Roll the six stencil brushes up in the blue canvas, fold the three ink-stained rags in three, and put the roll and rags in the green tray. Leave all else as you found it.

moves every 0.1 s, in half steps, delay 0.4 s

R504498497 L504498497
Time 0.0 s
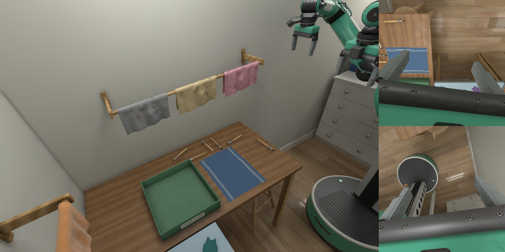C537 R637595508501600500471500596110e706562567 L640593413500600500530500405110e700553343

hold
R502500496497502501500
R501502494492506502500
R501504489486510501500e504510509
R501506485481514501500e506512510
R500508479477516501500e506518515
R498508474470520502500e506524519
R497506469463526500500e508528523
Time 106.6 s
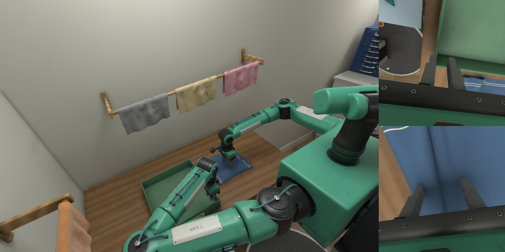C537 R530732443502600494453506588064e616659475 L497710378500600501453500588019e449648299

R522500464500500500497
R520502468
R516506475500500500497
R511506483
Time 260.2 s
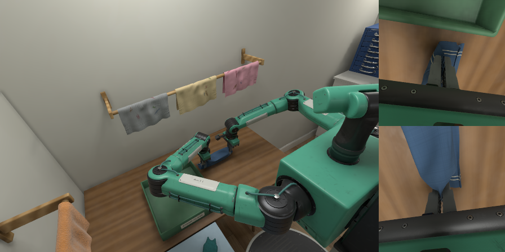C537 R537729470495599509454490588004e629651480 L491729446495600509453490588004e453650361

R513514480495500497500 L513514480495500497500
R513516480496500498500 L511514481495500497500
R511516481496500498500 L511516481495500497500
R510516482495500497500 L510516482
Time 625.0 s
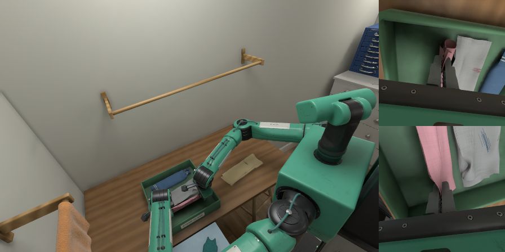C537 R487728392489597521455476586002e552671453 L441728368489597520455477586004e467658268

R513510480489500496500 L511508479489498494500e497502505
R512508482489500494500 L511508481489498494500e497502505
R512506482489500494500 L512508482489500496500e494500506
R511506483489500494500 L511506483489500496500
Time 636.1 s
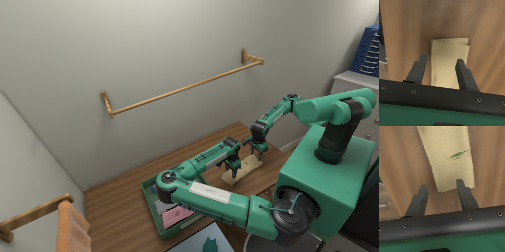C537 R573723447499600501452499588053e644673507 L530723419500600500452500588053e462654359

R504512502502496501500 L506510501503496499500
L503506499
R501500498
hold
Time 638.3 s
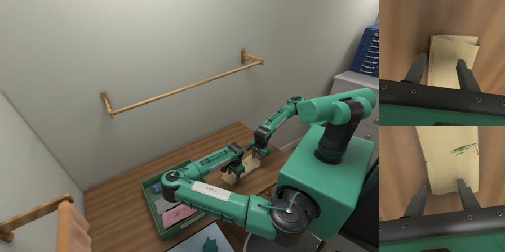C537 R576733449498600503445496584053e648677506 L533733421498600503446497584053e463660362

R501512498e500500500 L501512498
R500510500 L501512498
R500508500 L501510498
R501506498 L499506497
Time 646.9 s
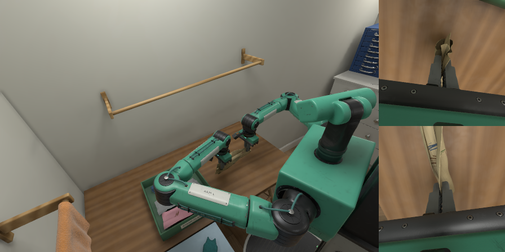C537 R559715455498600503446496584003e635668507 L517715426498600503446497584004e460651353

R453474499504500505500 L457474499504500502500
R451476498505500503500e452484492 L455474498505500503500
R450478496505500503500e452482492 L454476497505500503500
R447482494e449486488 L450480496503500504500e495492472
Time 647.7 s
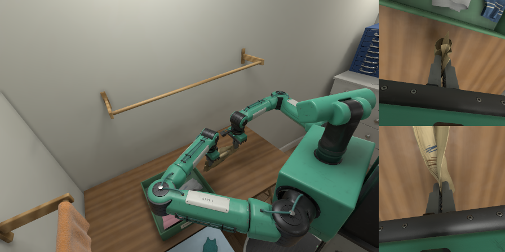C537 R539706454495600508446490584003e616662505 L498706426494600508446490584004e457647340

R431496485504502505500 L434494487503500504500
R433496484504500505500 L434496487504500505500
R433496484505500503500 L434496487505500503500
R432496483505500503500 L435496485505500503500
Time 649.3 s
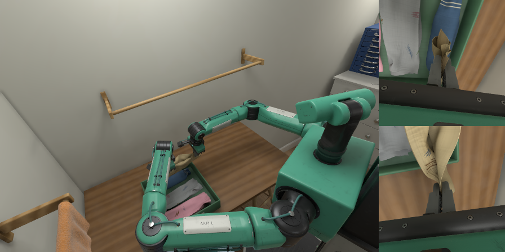C537 R479704443487597521449475583003e568657476 L440704416488597520448476582004e454650312

R468510492 L466506491505502503500
R474512490503502504500 L468508492
R477512492505502503500 L470508493503500504500
R482516495505500503500e485502478 L476510494504500505500e500504496
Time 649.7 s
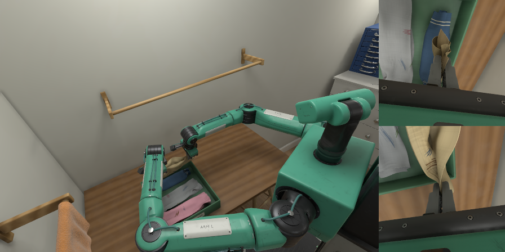C537 R471706440486596524449473582003e563657470 L431704414486596523449473582004e454652310

R489520496 L481514494e501502494
R496520498503500504500 L485516494504500502500
R500520500 L490518497504500502500
R502516501504500502500 L496520498504500502500
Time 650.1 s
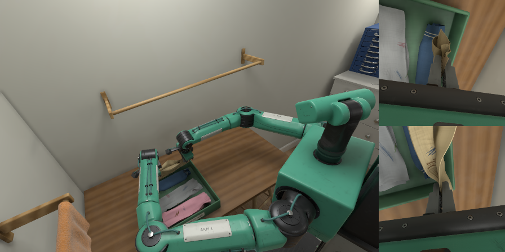C537 R464710438484595527451469581003e558658463 L423708412484595526450470581004e454653307

R503514499 L500520500
R503510499 L501514498502500501500
R503506499 L503510499
L503508499501500503500
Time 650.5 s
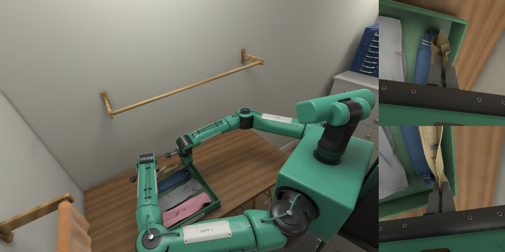C537 R463714438483594528451467581003e557660463 L420711411483595528451467581004e455655306

R504498500 L503506499
hold
hold
hold
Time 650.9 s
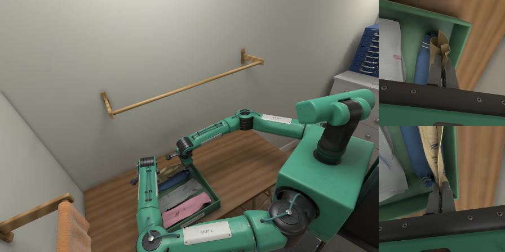C537 R463716438482594529451466580003e557662462 L420716411482594529451466580004e455657305

hold
L502496501
R505498503 L504496502
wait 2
R504496500 L503496499
hold
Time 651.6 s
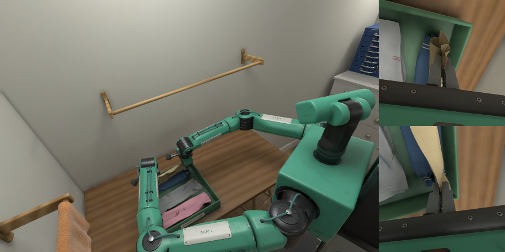C537 R463716438482594529451466580003e557662462 L420716411482594529451466580004e455657305

hold
R505500498 L504500497
R505504496 L505502496
R507508492502500501500 L508508490
R509512487 L509512487
R511514483 L511512483
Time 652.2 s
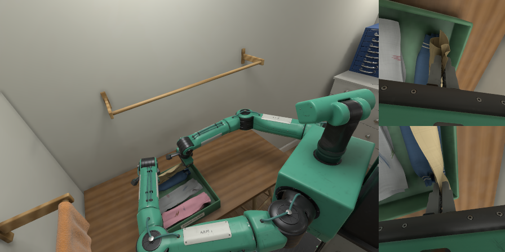C537 R464716438482594529451466580003e558662463 L420716411482594529451466580004e455657306

R512512482 L512512482
R515510481 L513510480501500498500
R516508479 L514508478
R514508478498500499500 L514506478
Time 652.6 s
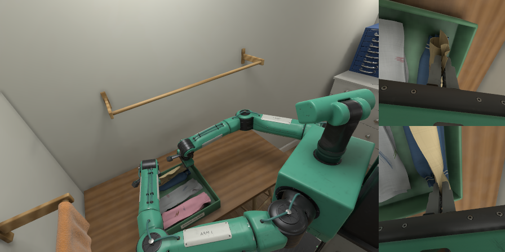C537 R464718436482594529451465580003e558663463 L421718409482594529451466580004e455658304

R514508478 L512506477497500501500
R514506478e495502493 L512506477
R514506478e495498493 L514506478
R514506478498500499500 L514506478
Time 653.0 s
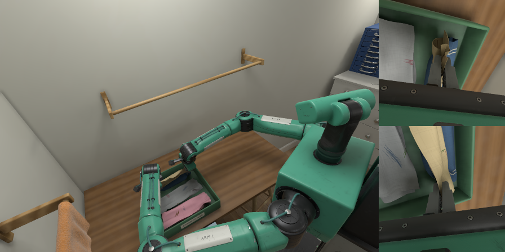C537 R467721432482594529451465580003e558665463 L423721405483594530451466580004e456659299

R516508479 L514508478498500499500
R516508479496500498500 L514508478496500498500
R514508478496500498500 L514508478496500498500
R515508476495500497500 L512508477495500497500
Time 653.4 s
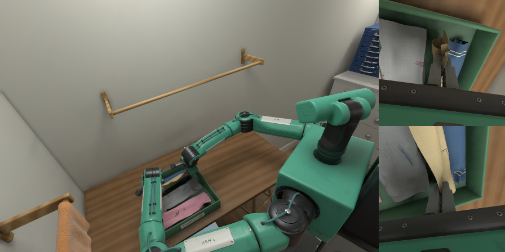C537 R469723427482594529451466580003e557665462 L426723400482594528451467580004e457659294

R515508476495500497500 L513508475495500497500
R514508478495500497500 L514508478495500497500
R514508478496500495500 L514506478495500497500
R514508478496500495500 L514506478493500496500
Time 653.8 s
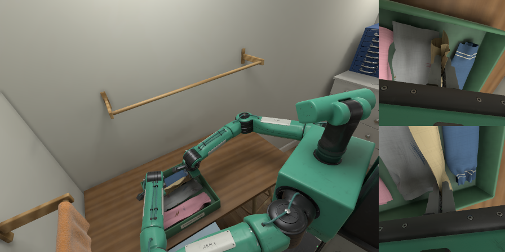C537 R472725422483595527451469581003e557667462 L429725395484595527451469581004e458660290

R514508478493500496500 L512508477493500496500e500494496
R515508481493500496500 L513508480493500496500
R514508483493500496500 L512506482493500496500
R512506482493500496500 L512506482493500496500
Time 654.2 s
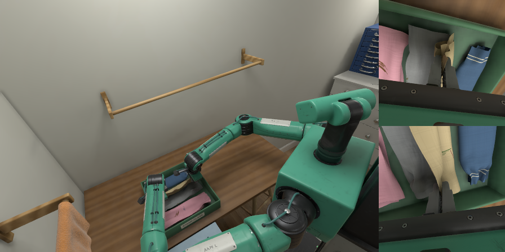C537 R475728417486596523450473582003e557669460 L431727390486596523450473582004e459660288

R511506483493500496500 L511508481493500496500
R509506487495500497500 L508506486495500497500
R508504493 L507502492
R506500497 L505498496498500499500
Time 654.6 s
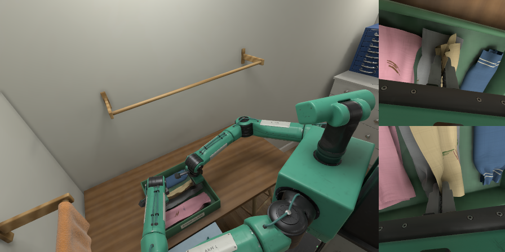C537 R477730412489598518449479584003e557672460 L434729385489598518449479583004e459659286

hold
hold
L502498501
hold
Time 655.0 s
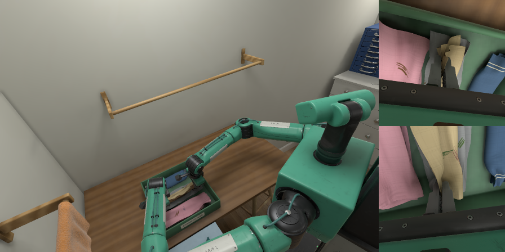C537 R479731409491599514449484584003e557674459 L435731382492599514449484584004e459660285

R502500501 L503500499
R502502501e499496497 L503502499
R503506499498500499500 L503504499
R504508497 L503508499
R504512497 L503512499499500502500
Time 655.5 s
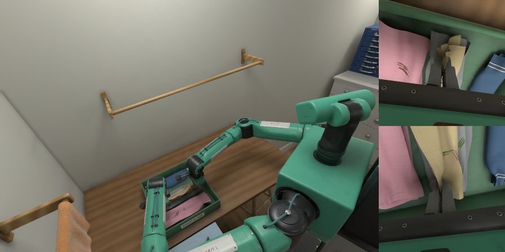C537 R479731409491599514449483584003e557674459 L435731382492599514448484584004e459660285

R503510499 L503510499
R503510499 L505510498
R504510497 L505510498
R504508497 L503506499
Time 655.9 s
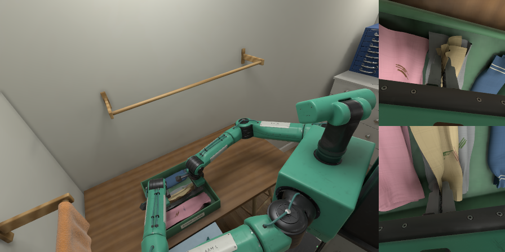C537 R479734409492599513449484584003e557675459 L435733382492599513448484584004e459660286

R503504499 L503502499
L503502499
hold
hold
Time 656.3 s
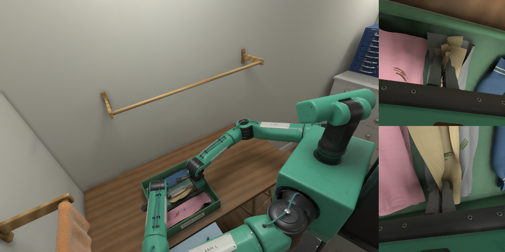C537 R479736409492599513449484584003e557676459 L436736382491599513449484584004e459661286

hold
hold
R504504500
R504506500499502497500 L501500498
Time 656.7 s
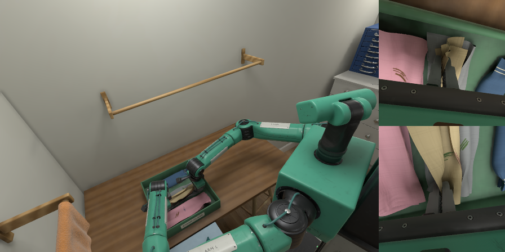C537 R479736409491599513449484584003e557676459 L436736382491599513449484584004e459661286

R504504500
R503500499498500499500
L503498499498500499500
R504500500
hold
R503500499500500500510 L502500501500500500510
R502498501500500500507 L501498503500500500506
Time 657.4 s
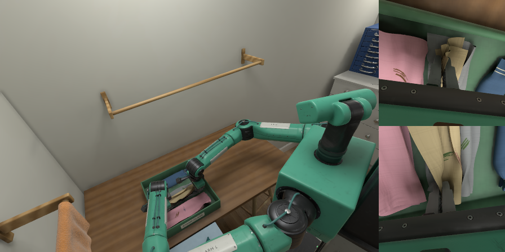C537 R479736408492599513449485585003e557676458 L436736381491599514449484584004e459661286

R501498503500500500508 L500498504500500500508
R499500506 L500496504
R499502506500500500505 L500498504500500500505
R502502505 L500498504
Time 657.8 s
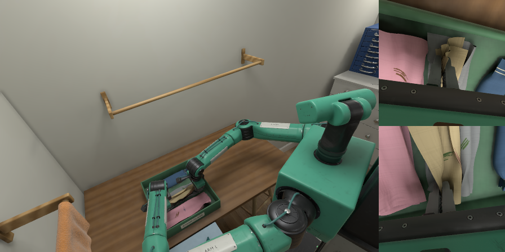C537 R479736408492599513449485585006e557676459 L436736381492599513448485584006e459661286

R500500504498500499505 L499498506500500500505
R499498506 L499498506498500499500
R500498504496500498505 L500500504496500498505
R500498504495500497500 L500498504496500498500
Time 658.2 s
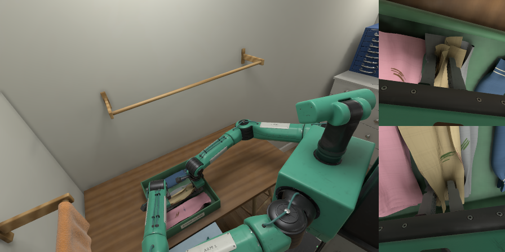C537 R478736409492599513449485585020e557676459 L435736382492599513448485584019e459661287

R499498506496500498505 L500498504496500498505
R499498506496500498500 L500498504496500498500
R500498504496500498505 L500498504496500498505
R500498504 L499498506496500498500
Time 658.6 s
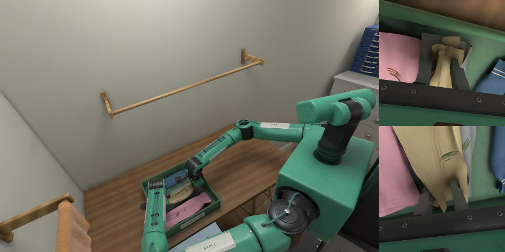C537 R478737411494599511449488585030e557677459 L434736384493599511448487585029e458661289

R500500504498500499505 L499498506498500499505
R499500506 L500498504498500499500
R500498504498500499505 L500500504497500501506
R500498504 L500500504497500501500
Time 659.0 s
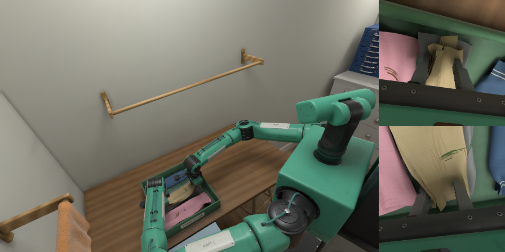C537 R477737412496600508448491585040e557677459 L434736385495600508448490585039e457661292

R500500504498500499500 L500500504498500499500
hold
R502498501
L502498501
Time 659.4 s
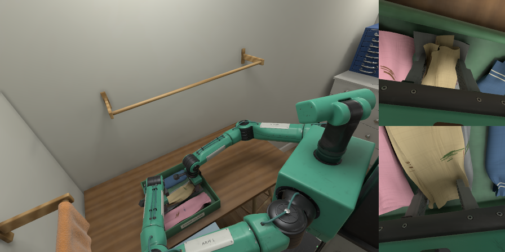C537 R476737413497600507448492585049e557678459 L433737386496600507448492585050e457661294

hold
hold
hold
R503496499 L503496499
R503494499 L503492499
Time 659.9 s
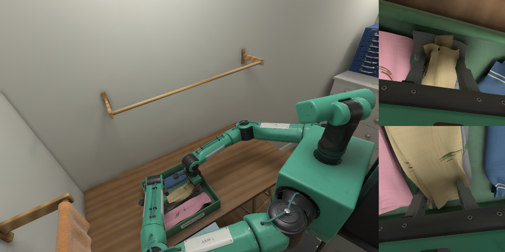C537 R476737413497600506448493585049e557678459 L433737387496600506448493585050e457661295

R503490499 L503488499
R503486499 L503484499
R503482499 L503482499
R503478499 L503480499
R503476499 L504476497
R504472500 L504470497
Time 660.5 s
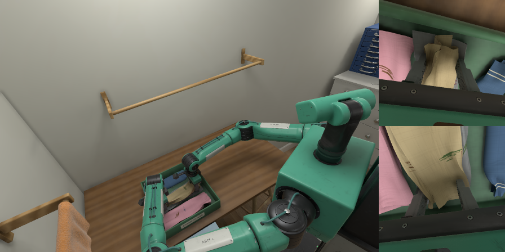C537 R476736413497600506448493585049e557677459 L433736386496600506448493585050e457661295

R504466500 L503466499
R503464499 L503464499
R504462497 L503462499
R504462497 L503462499
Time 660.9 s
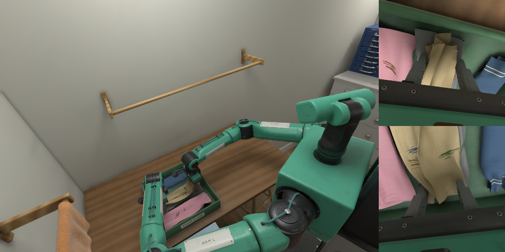C537 R476731413497600506448493585049e557675459 L433731386496600506448493585050e457659294

R503464499 L503464499
R503468499 L503466499
R503476499 L503474499
R504484500 L503484499
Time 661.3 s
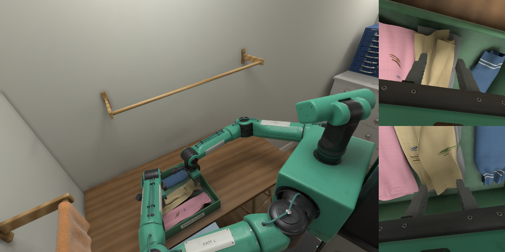C537 R476724413497600506448493585049e557671460 L433724386496600506448493585050e457657293

L503492499
R503496499
hold
hold
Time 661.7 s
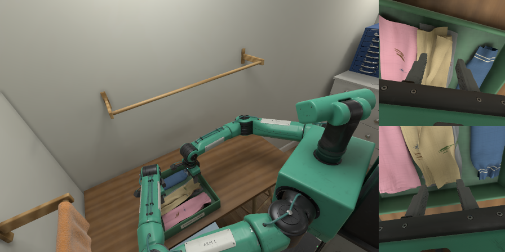C537 R476718413497600506448493585049e556668460 L433717386496600506448493585050e457656292

R500496500498500504503 L503502499500500500497
R496494498495500509509 L502506501498502499493e498498508
R494492494491502513500 L499512502e496500516
R490488492489502517506 L499516502496502498495e496504516
R487486491488502518500e513504518 L497520501496504498500e493506517
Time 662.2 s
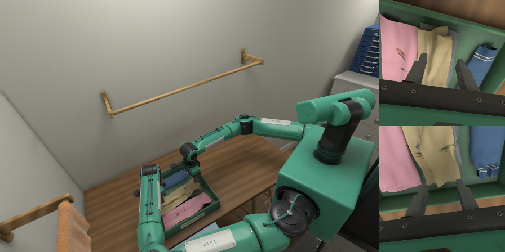C537 R476717413496600506448493585049e556668460 L433717386496600506448493585047e457656292

R487484491487502520507e515506519 L496522503496504500494
R487484491487502520500 L497522501496504500500
R487486491487502520506 L497520501496504498495
R487484491487500520500 L497520501496504498500
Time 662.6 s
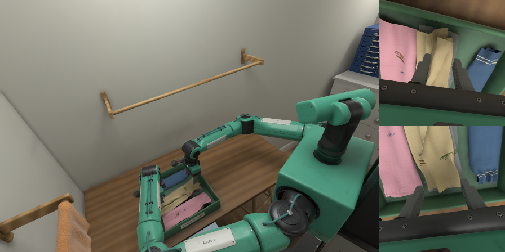C537 R474715411486599499450494586064e558670463 L432721386498600504449495586038e457656294

R489486492488500518500 L496518503
R492490493490502515500 L499514502498502499500
R497492494492502510500 L500508500
R501494498
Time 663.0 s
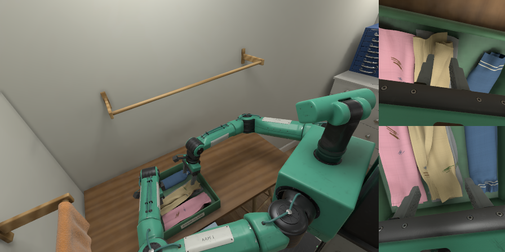C537 R470712409471595489452495588077e562672467 L431726386499600501452499588027e456657297

R502496501499500502503
L503498499
hold
hold
